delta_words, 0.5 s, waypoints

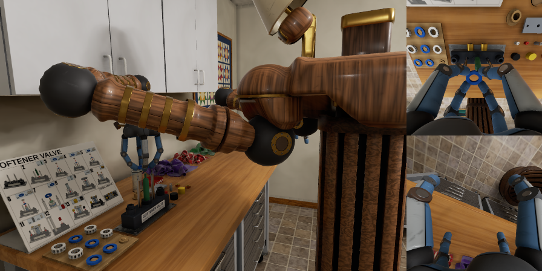R 491 278 1562, 0 100 0, -70 0 -72, 195, tips 0 -110 179, 109 0 179, 0 109 179, -109 0 179. L -227 252 960, 0 100 -1, -36 1 93, 35, tips 0 27 178, 27 0 179, 0 -28 179, -27 0 178. Base. Camera 1411, 0 15 99, 100 3 0

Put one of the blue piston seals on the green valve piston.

R near 1 L right 3 down 18 away 12 tipaway 0 close 15t500492496i487498494m500513494r511501495 B500500500
